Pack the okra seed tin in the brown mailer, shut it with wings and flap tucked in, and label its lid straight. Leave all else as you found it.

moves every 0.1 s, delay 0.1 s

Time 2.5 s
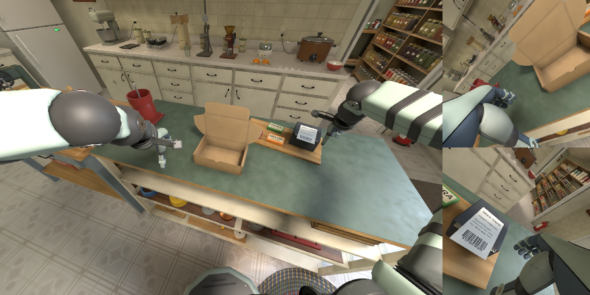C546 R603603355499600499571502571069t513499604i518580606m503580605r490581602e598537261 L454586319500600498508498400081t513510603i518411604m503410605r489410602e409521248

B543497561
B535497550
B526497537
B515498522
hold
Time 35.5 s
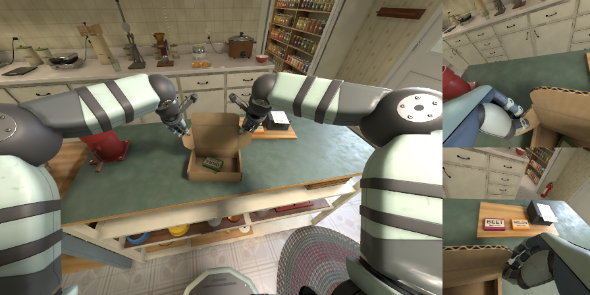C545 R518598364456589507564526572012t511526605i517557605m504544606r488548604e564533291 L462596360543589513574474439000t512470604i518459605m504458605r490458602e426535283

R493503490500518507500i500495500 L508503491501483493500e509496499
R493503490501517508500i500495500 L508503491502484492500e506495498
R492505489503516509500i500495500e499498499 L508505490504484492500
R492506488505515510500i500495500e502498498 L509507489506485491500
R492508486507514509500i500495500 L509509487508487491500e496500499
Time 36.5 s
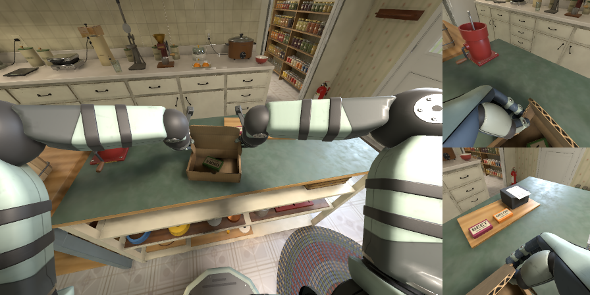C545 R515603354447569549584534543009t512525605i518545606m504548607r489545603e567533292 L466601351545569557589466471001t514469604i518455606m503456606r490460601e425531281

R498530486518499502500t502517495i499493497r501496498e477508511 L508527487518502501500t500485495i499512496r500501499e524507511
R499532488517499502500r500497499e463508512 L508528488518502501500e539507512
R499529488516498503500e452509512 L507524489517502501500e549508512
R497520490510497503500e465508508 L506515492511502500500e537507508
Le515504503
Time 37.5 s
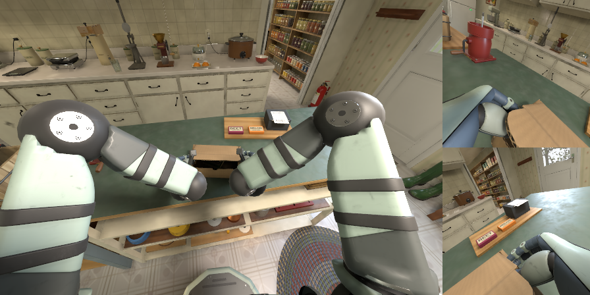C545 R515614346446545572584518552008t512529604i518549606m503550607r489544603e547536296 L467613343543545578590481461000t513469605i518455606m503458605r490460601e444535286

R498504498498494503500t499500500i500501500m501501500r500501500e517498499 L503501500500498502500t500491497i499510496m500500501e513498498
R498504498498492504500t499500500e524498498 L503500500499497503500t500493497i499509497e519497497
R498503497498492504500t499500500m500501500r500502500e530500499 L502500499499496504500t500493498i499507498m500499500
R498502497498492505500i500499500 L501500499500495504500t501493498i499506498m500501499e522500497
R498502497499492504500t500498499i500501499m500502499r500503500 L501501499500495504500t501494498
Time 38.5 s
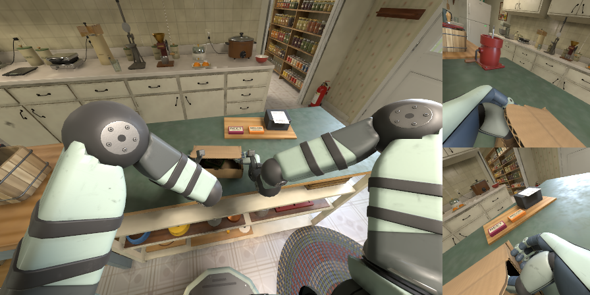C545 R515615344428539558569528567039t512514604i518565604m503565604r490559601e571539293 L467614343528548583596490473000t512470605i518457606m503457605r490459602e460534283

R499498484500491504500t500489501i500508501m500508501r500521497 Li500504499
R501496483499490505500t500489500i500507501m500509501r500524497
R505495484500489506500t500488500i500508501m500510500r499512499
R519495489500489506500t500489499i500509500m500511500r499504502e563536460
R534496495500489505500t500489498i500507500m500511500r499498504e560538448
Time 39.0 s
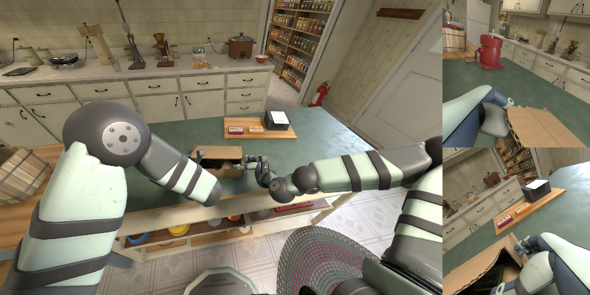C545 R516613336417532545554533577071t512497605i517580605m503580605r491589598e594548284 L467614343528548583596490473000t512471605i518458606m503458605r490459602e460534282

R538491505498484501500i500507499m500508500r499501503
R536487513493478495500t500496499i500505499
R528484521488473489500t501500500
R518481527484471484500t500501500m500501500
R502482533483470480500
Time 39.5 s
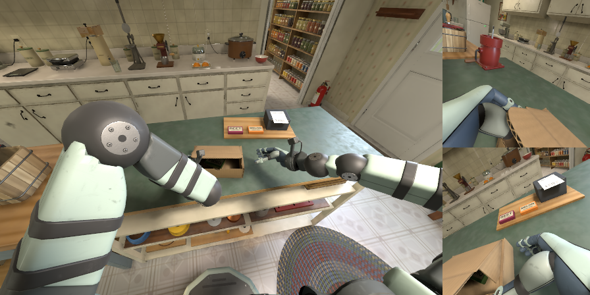C545 R533608342409540510527541587081t513489603i517589604m503589605r490590602e613556263 L466614343528548583596490473000t512471605i518458605m503458605r490459602e459534283

R485487536483470478500
R468495537484472480500
R457501535486476483500
R451505530489480486500
R447505522492486490500
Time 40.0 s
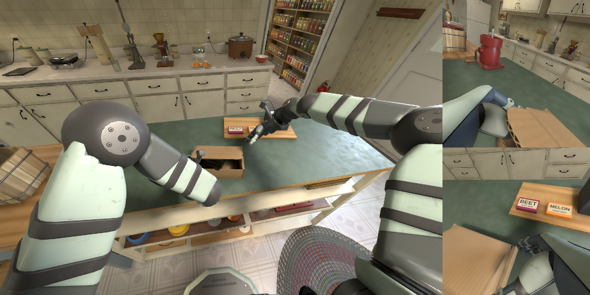C545 R522606358436563455502560580081t512490603i517590604m503590605r490590602e579539289 L466614343528548583596490473000t512471605i518459605m503458605r490459602e460533282

R446505513496492495500
R447505507499497498500
R451506503500499499500
R457508501
R469510500
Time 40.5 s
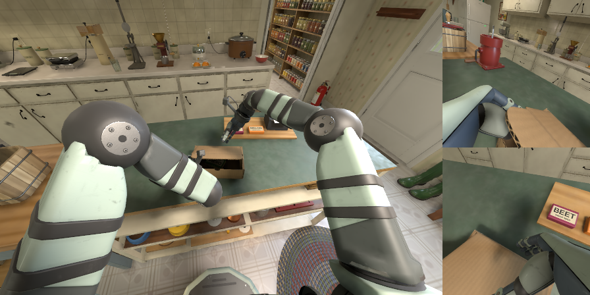C545 R496610364447564444498565576081t512490603i517590604m503590605r490590602e550547301 L467614342528548583596490473000t512471605i518459605m503458605r490459602e460533282

R484513498
R496512497
hold
hold
hold
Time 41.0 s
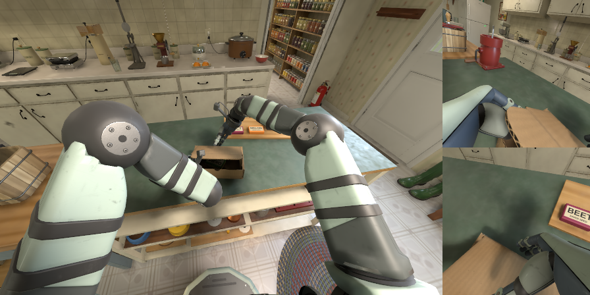C545 R490615363447564445498565576081t512490603i517590604m503590605r490590602e545551303 L467614342528548583596490473000t512471605i518459605m503458605r490459602e460533282

Lt501495499i500501500
Lt500498500
Lt500501500i500499500m500499500r500499500
hold
Lt500501500i500499500m500499500r500499500
Lt500501500m500498500r500498500
Lt500503500i500497501m500497500r500497500
Lt500505499i500492500m500492500r500492500
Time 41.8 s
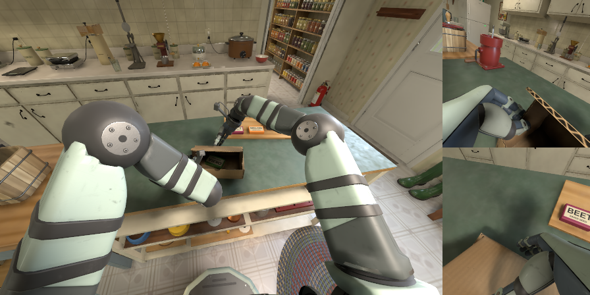C545 R490615363447564445498565576081t512490603i517590604m503590605r490590602e545551302 L467614342528548583596490473004t512473605i518457606m503456605r490458602e460533282

R499500498 Lt500508499i500485500m500489500r500488500
Lt500509499m500488500r500491500
Lt500506500r500490500
Lt500502500r500494500
Lt500499500
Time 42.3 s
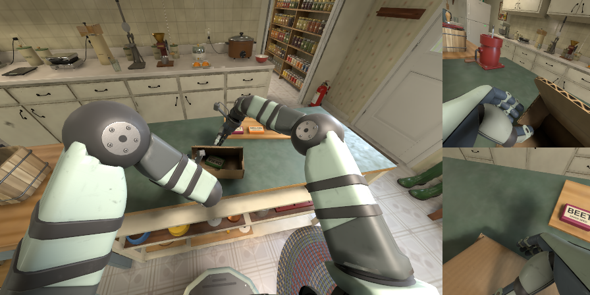C545 R490615363447564445498565576081t512489603i517590604m503590605r490590602e545551302 L467614342528548583596490473027t512482604i518442606m503443605r490445602e460534282

Lt500497500
Rt501500500
L499498497500502498500
L498496494500506496500
L496493490500511493500
Rt500501500 L495492487499514491500
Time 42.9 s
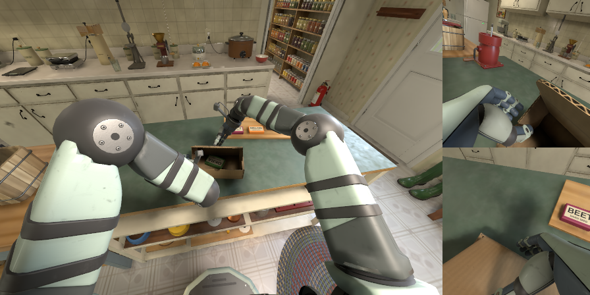C545 R490615363447564444498565576081t513489603i517590604m503590605r490590602e545551302 L466613342532547582594487470026t512480604i518441606m503442605r490441602e457532281

L494491486499516489500
Rt500502500 L492492487500516489500
L485494491500514491500e415502485
Rt499503500 L477497496500512493500e403516477
Rt499503500 L472499499500510493500e397532468
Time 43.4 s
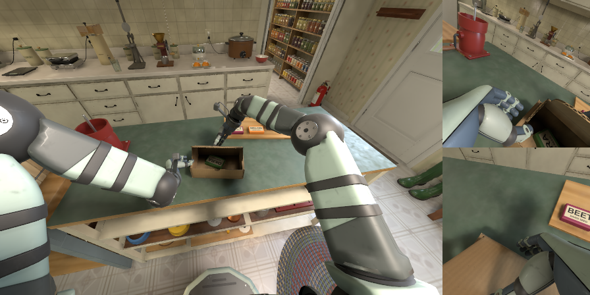C545 R490615363447564445498565576081t514491603i517590604m503590605r490590602e545551303 L463609336560540569580471447026t512480604i518441606m503442605r490441602e427527276

Rt499504501 L470495500499513498500e405539456
L471487500497520508500e428531447
L477478500497526518500
L488474499497527526500
L498472499496525532500
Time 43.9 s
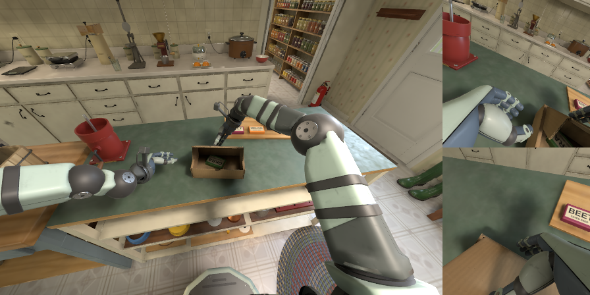C545 R491615363447564444498565576081t513493603i517590604m503590605r490590602e546551303 L451605335575546548563473427026t512480604i518441606m503442605r490441602e388539254

Rt499501500 L503472499496524534500
L504472499496523534500
L504474498497523534500
L504477498497520529500
L503487498498511516500
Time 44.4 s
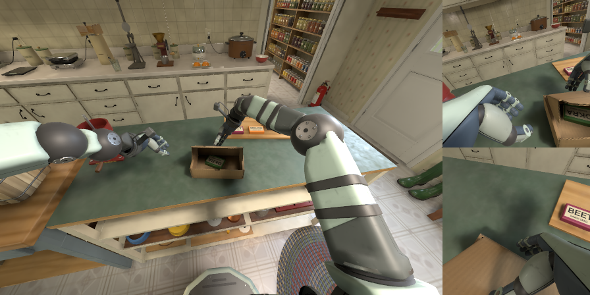C545 R490615363447564445498565576081t513494603i517590604m503590605r490590602e545551303 L449592334548586515534497406026t512480604i518441606m503442605r490441602e399523248

hold
hold
hold
hold
hold
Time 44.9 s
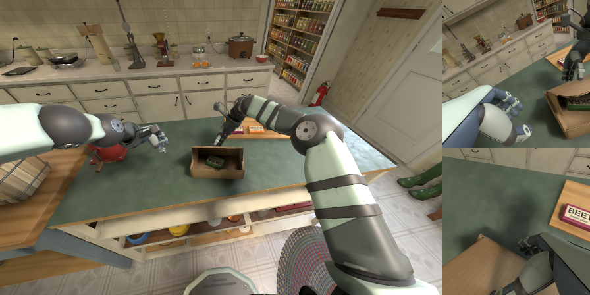C545 R490615363447564445498565576081t513494603i517590604m503590605r490590602e545551303 L449590334537592509525499403026t512480604i518441606m503442605r490441602e404519248

R502499498 L502499499
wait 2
R501500499t501500500
hold
Rt500497500 Lt501497500i499503500m500503500r500503500
Rt499496500 Lt501494500i500503500m500504499r499505499
Rt499496500 Lt501494500m500506498r499506498
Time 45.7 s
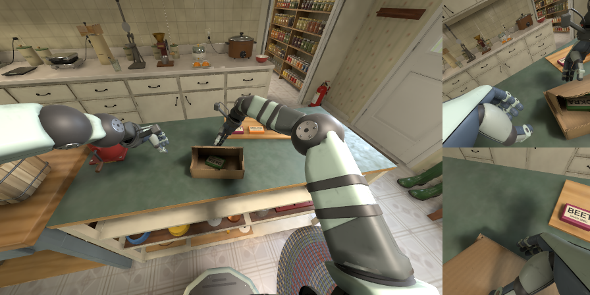C545 R491615364447564445498565576081t513494603i517590604m503590605r490590602e545551303 L449589334537592509525499403025t512479604i518442606m503442605r490441602e404519248

Lt501494500i500503500m500506498r499506498
Rt500499500 Li500503500m500506497r500506498
Li500503500m500506497r501506498
Li500504499m500506497r501506498
Lm500505497r501505497
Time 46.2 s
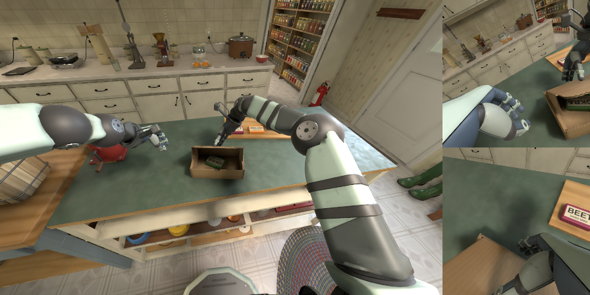C545 R491615363447564445498565576081t513490603i517590604m503590605r490590602e545551303 L449589334537592509525499403011t514472604i518446606m503451602r489451599e404519248

Lm500505497r501505497
Li500501500m501505497r501505497
Lm501505496r501505497
Lm500505496r500505497
Lm500505496r500505497
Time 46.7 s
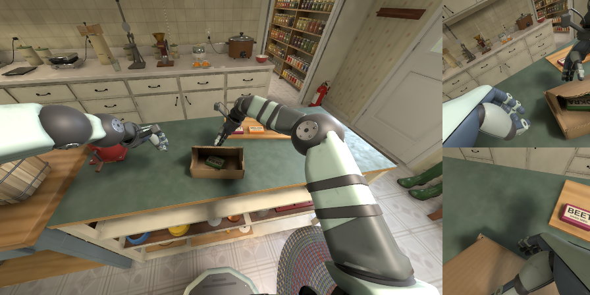C545 R491615363447564445498565576081t513489603i517590604m503590605r490590602e545551303 L449589334537592509525499403005t514471604i518450605m504459597r491459595e404519248

Rt500501500i500499500m500499500r500498500 L502499499500501500500m500505496r500505497
R503499498499499501500i501500500m501500500r500497500 L512493498501513502500m501504496r501504497
R505499497498498502500t500505501i500498501m500499500 L526486498502529504500m500504496r501504497
R506500496497497502500t500502501i500501500 L535481498503538505500m500503496r501503498
R506500496497497501500i500498501m500497500 L537481498503541505500
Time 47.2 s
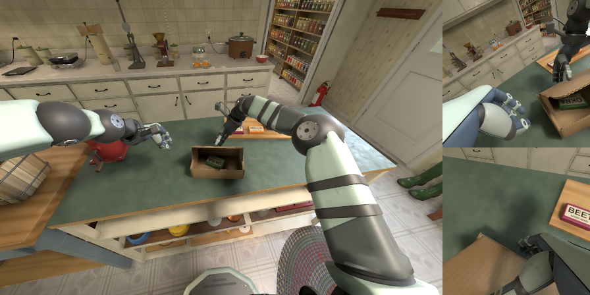C545 R491615363447563443496566575081t513491604i518589604m504589605r490587602e546551303 L454587334536593503506501400001t514471604i518450605m504466591r491466590e404520249

R505500497498498501500i500498501 L537484497503541504500
Rt499500500m500498500 L537489497503541504500m500501500
L537493497503541505500
L537497497503541505500
L538500496503540504500
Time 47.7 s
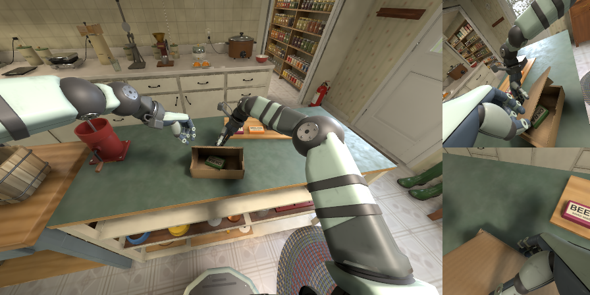C545 R493615362447560440493568573081t513492604i518587605m504587605r490587602e547553303 L472580332523596485438503422000t514471604i518450605m504468588r492468589e410521259

L538503496503540504500
L537504496503540505500
L536504496503539505500
L525503496502527503500
L511501497501512501500
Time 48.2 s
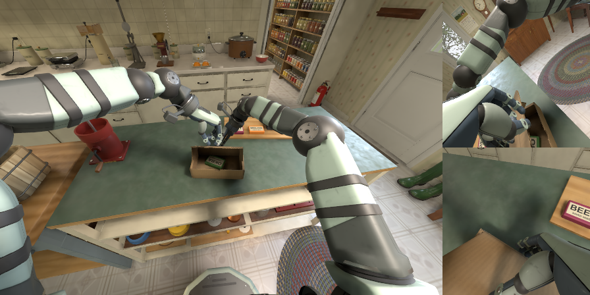C545 R493615362447560440493568573081t513492604i518587605m503587605r490587602e547552303 L491581331502598481401499483000t514471604i518450605m504469588r492468589e427525275

hold
Rt499501500
hold
Rt499500500 L500500499
hold
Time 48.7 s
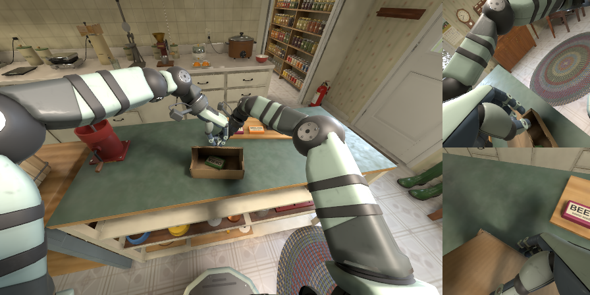C545 R493615362447560440493568573081t512493604i518587605m503587605r490587602e547552303 L493582330499598482400498494000t514471604i518450605m504469588r492468589e431527277

L499500499
L499500499
hold
Rt500501500
hold
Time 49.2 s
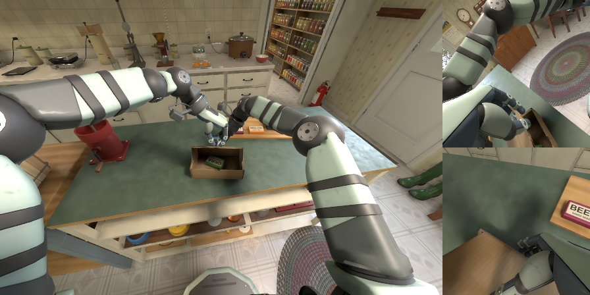C545 R493615362447560440493568573081t512492604i518587605m503587605r490587602e547552303 L493582331499598482400498494000t514471604i518450605m504469588r492468589e430527277

L500502498
L500510498
L500517497
L500519498
R500500498499500500500 L500518498501501499500
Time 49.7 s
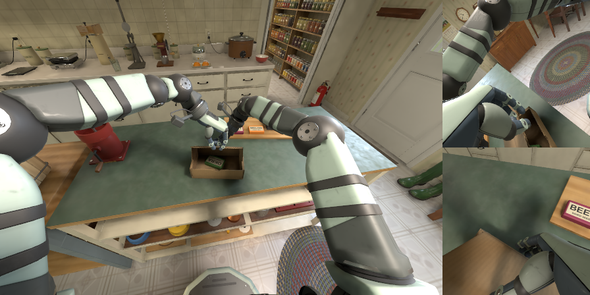C545 R493615362447560440493568573081t512492604i518587605m503587605r490587602e547552303 L493587330499598481400498494000t514471604i518450605m504469588r492468589e430527278

R500500497499499500500t500501500 L499516498502501499500
R500500496499499500500 L499515499503500500500
R500499496498499501500 L499514500506499500500
Rt500499500 L500514499508500500500m500498501
R501500497r500498501 L500513501509500500500t498500500
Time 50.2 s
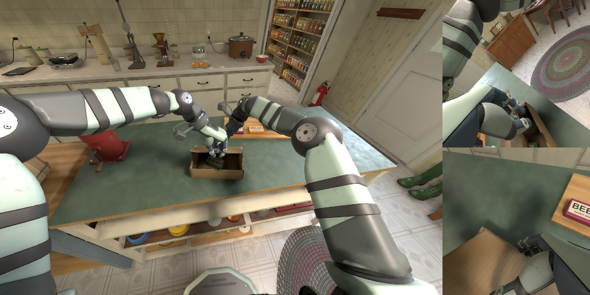C545 R493615362448558437492570571081t513493604i518587605m503587605r490588601e546553303 L493595330500599488400499494000t516471604i518450605m504469588r492468589e430528278

L500514502509500500500t496501500i499501500m500497502e498500500
Rm500497500 L499515501511499500500t494500500i499502500m500497503
Rm499495501r499493502 L498516500512499500500t493499500
Rm499493501r498491502 L498517499512499500500t493498500m500498503
Rm499492501r498490503 L499517500512499500500
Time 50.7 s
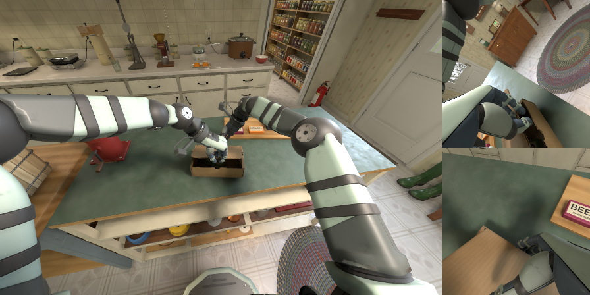C545 R493615363447559438492568572081t512492604i518587605m504591604r491592600e547554304 L493601330501600506400501495000t517471605i518450605m504469588r492468589e429525276

R498502494500501499500i500499500m498491501r498489503 L499517501511499500500
R498503493501502498500m498490501r498488503 L499517502511499500500
R498503492502502498500m498489502r498486503 L499517504511499500500
R498502492502502498500m498488502r498485503 L499517506511499500500
R498502491501502498500m499487502r498484503 L499516507511499500500t494500499i500499500m500499501
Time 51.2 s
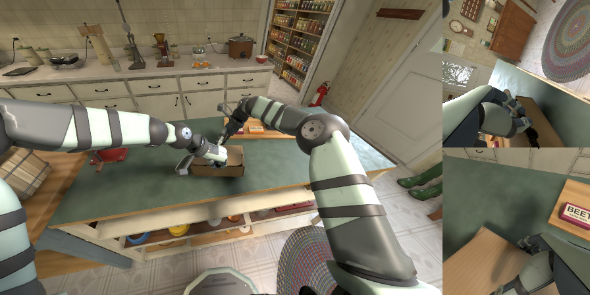C545 R493615363447563443495564576081t512492604i518586605m504590604r490592601e548551303 L494608328502597525400503495000t517472605i518451605m505469587r492468589e429523273

R498502492501502499500m499488501r498485503 L499514508510499500500t493500499i499499500m500499502
Rm499490501 L499512509508499500500t492501499i499497500m500498503
R499500494r499487502 L499510511502499501500r499497503
Rm500493501 L499508512493499501500t493500499m500499500
L499506511489499500500t498498499i501500500m500501499
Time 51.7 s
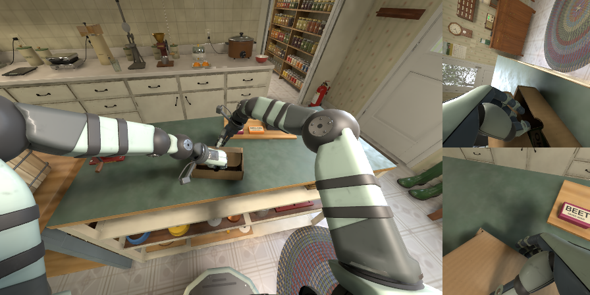C545 R493616361447565446497562578080t513492604i518586605m502583606r488584603e550548302 L494614332501593536400503495003t511473605i517448605m505468590r492470587e430525275

Rm501496500r500491502 L499504507492500500500t500498500i501501500r499496504
Rr501492502 Lt501498500i501502500r499496504
Rm501498500r501493501 Lt501498500m500501499r499496503
Rm501500500r501494501 Li500501500r500496503
Rm500501500r501495501
